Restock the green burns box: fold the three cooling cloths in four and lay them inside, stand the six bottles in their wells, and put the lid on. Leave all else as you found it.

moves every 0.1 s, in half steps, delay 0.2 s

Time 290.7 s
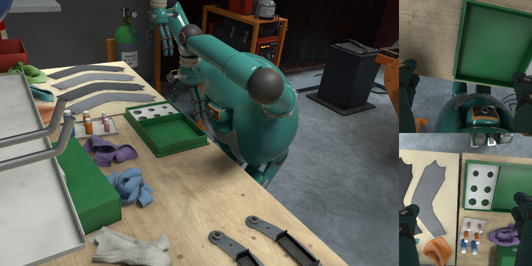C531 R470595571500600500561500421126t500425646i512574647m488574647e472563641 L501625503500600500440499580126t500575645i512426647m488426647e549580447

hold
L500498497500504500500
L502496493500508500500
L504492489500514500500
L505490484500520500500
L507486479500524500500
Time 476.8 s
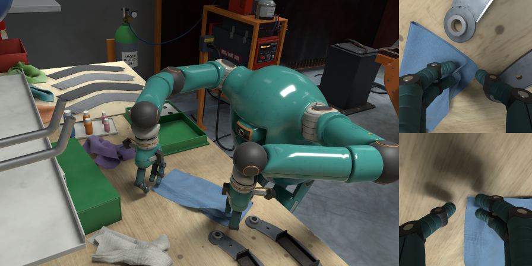C531 R478653439505599510547489588029t500476646i512523647m488522647e488603507 L534654409498597525490525404030t500524645i512477647m488477647e609599399

R501460502498512501500t500497500i500503500m500504500 L498458501494518502500m500497500
R504464505498516501500t500498500i500503500 L497462502494524502500t500502500i500498500m500497500
R508466507498518501500t500498500 L497466502494526502500e486482505
R510466510497518502500m500502499 L496466505492528503500t500502500i500498500m500498500
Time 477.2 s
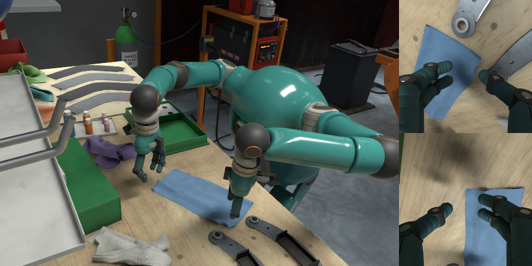C531 R478643440504600508553491584036t500473646i512526647m488526647e489598507 L534643410499597522479522405036t500527645i512474647m488474647e608597399

R513466513497518502500 L496466508492528503500
R512468516498518501500t500498500i500502500m500502500 L496468508492528503500t500502500i500498500m500498500
R516470518498518501500m500502500 L493470508492528503500
R519472521498518501500t500498499i500502499m500502500 L493472508492526503500t500502500i500498500m500498500
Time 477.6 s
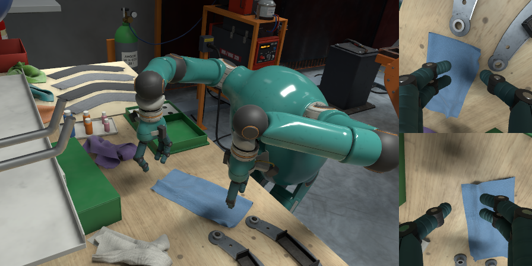C531 R480636442504600506564493576039t500471646i512528647m488528646e486593512 L533636411501599517459516410040t500529645i512472647m488472647e605593401

R521474524498518501500t500498500 L493472511491526502500
R522476526498518501500t500498500i500502500m500502500 L493474513491528502500t500502500i500498500m500498500
R524478527498518501500 L493478513494528502500
R526480530498518501500t500498500i500502500m500502500 L491480515494526502500t500502500i500498500m500498500
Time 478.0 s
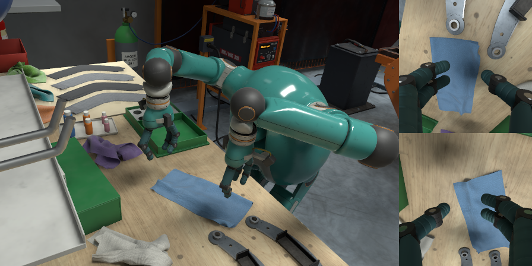C531 R484631446503600504573495568043t500469645i512529647m488530647e483590516 L532630412501599511443510418043t500531645i512470647m488470647e603592401

R529482534498518501500e486474534 L491482515492526503500
R530486535498518501500t500498500i500502500m500502500 L491486517492528503500t500502500i500498500m500498500
R530490532498518501500 L491490517494526502500
R526494530498514501500 L492494516494522502500
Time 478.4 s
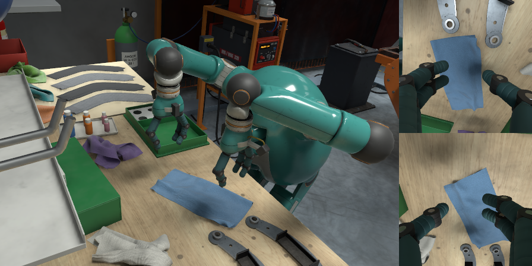C531 R489626453501600502582498557047t500467646i512531647m488531647e479585524 L530626415501600505428505431047t500533645i512469647m488469647e600590402

R521496524498510501500m500501500 L494496512494516502500
R518496519500508500500 L495498509497512502500
R510498510
L498500501500502500500
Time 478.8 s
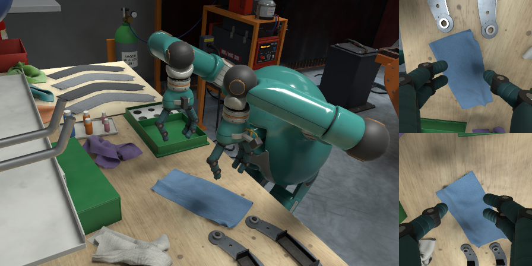C531 R495625459499600500588500548049t500466646i512532647m488532647e476582530 L528624418500600500417500444049t500534645i512468647m488467647e597589403

hold
hold
R509500498500506500500 L493500501500506500500
R519500495500512500500m500499500 L486500501502512499500t500499500m500501500
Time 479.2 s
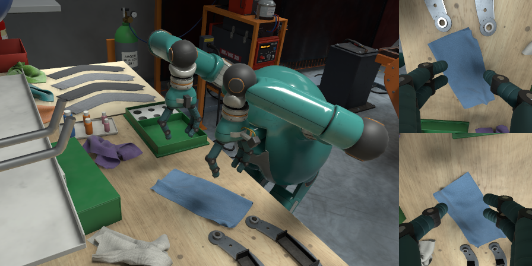C531 R496624460500600500589500546049t500466646i512532647m488533647e476582531 L528624419499600500415499447049t500534645i512468647m488467647e597589403

R528502491499518498500 L476502501502518499500
R534504489499524498500t500501500i500499500 L470504503502526499500i500501500e471496508
R540506487499528498500 L466508506502530499500
R542508485497530500500 L465508507502532499500m500501500
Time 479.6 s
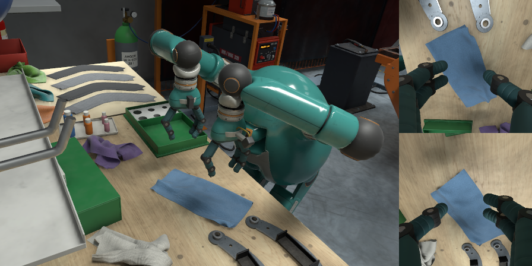C531 R500624459500600500592500539049t500466646i512532647m488532647e477581529 L524624419500600501411500454049t500533645i512468647m488468647e593589403

R539510485497532500500t500504499i500496499m500497499 L468510507502534499500t500496499i500503499m500504499
R536512485499532498500t500502500i500498500m500498500 L471512508502534499500t500498500i500502500m500502500
R532514485499532498500t500504500i500497500m500497500 L472516506502534499500t500497499i500503499m500503499
R529516485499532498500t500501500i500499500m500499500 L475518507502534499500t500501500i500500501m500500501
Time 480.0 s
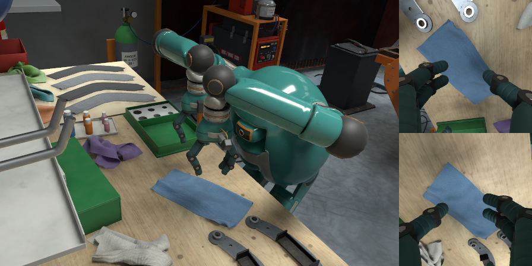C531 R508626456500600498599500517047t500468646i512531647m488532646e481580526 L517626421502600502403502477047t500532645i512469647m488469647e586590405

R527520486498532497500m500499500 L478520507503534500500t500500501i500501500m500501500
R525522486496532498500t500501500 L481522508501534502500
R521522488497530500500t500500501 L483524508500534500500t500496499i500503499m500503499
R519524488499530498500t500500501 L485526509502534499500t500498500i500501500m500501500
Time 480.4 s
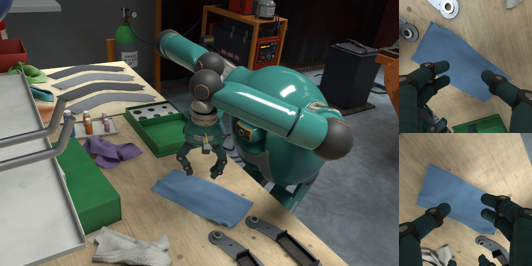C531 R515630453501600497600499492042t500470645i512529646m488529646e484579523 L511630422503600503400503503044t500531645i512470647m488471647e580592406

R514528489499532498500t500501500i500499500m500499500 L486528508502534499500t500496499i500503500m500503500
R513530490499532498500i500500501m500501500 L488530507502534499500t500501500i500500501m500500501
R511530491499532498500i500499500m500498500 L492530506502534499500t500497500i500503500m500503500
R509532493497530500500m500501500 L495532506502532499500t500500501i500501500m500501500
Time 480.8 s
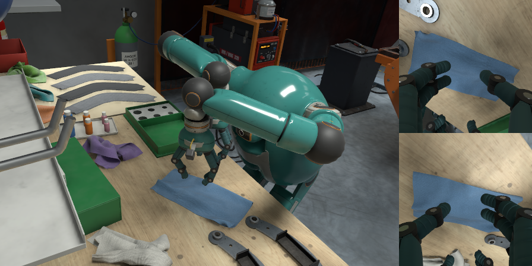C531 R520636450501600495594498466041t500471646i512529646m488529646e486580520 L508636424504600502405503532038t500528645i512472646m488473647e575596406

R505536494497524500500t500504499i500497499m500498500 L495536506502526499500m500500499
R501542494499518498500t500501500i500499500 L498542507502520499500m500499500
R498552494 L502554506i500499500e507518492
R497558492500502500500t500498500 L506558508
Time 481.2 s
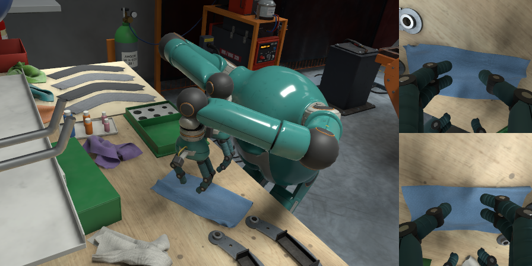C531 R521643449500600494586497449039t500472645i512528646m488529646e486581518 L506643425506600502414504551037t500528646i512474647m488474647e574599406

R495552494t500499500 L505550506500500500500
R496538495 L504538505
R496520498 L502520503
L503506500
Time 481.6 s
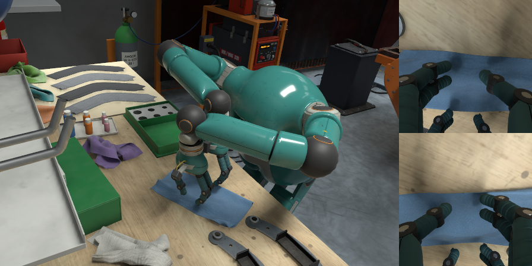C531 R521654447500600494583497445038t500472645i512527647m488527646e485586516 L507654427506600502416504555038t500528646i512473647m488473647e575604404

hold
hold
R502502499 L498502501
R503506500 L498504501
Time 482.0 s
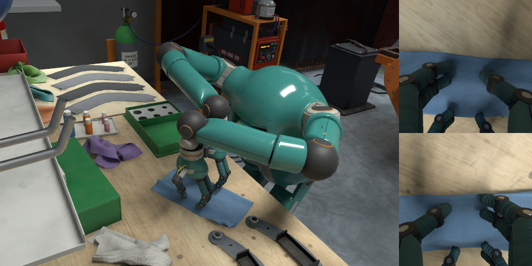C531 R520657447500600494584497445038t500472645i512527647m488527646e485587516 L508657427506600502416504555038t500528646i512473647m488473647e575605404

R503508500 L500506500
R500506500 L500506500501502502500
R500504500
hold
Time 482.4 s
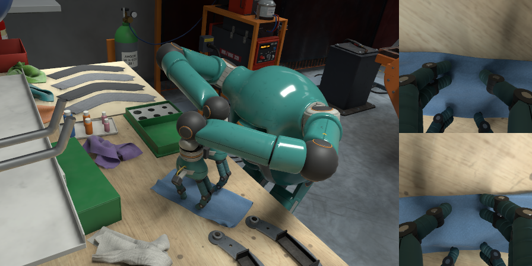C531 R520658447500600494584497445038t500472645i512527647m488527646e485588515 L508658427506600503416504555038t500528646i512473647m488473647e575605404

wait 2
L500502500
R500502500 L500504500
R500504500 L500506500
R500506500 L500506500
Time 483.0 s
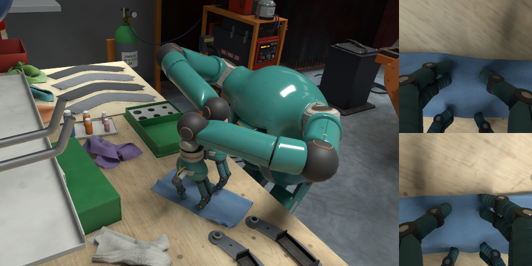C531 R520658447500600494584497445038t500472645i512527647m488527646e485588515 L507658427506600503417503555038t500528646i512473647m488473647e575606404

R500506500 L500506500
R500506500 L500506500
R500506500 L500506500
L500506500
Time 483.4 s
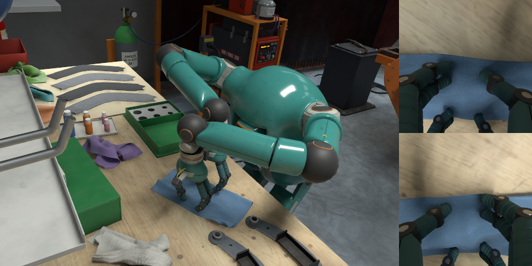C531 R520659447500600494584497445038t500472645i512527647m488527646e485589515 L507659427505600503417503555038t500528646i512473647m488473647e575606403

L500508500t500501500
Rt500499501
Lt500502500
Li500501500
L502506499
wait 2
Rt500501500 Lt500501500m500501500
Rt500506499i500496499m500496500 Lt500495499i500504499m500505499
Rt500511497i500492498m500492498 Lt500490498i500508498m500508498
Rt500513496i500489497m500490498 Lt500487497i500510498m500510498
